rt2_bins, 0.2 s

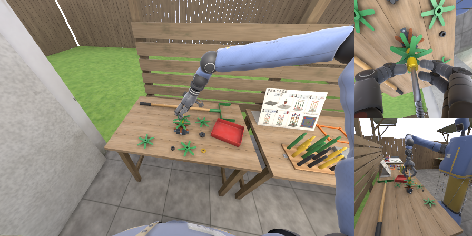R 721 -21 178, 7 33 -94, -82 55 14, 25, tips 0 -25 159, 15 23 160, -15 23 160. Base. Head 1 43. Camera 140 -3 690, 73 2 -69, 2 -100 0

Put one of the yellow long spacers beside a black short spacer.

0 128 128 127 128 129 128 223 128 129 128 128 125 128 128 126 128 128 128 128 128 128
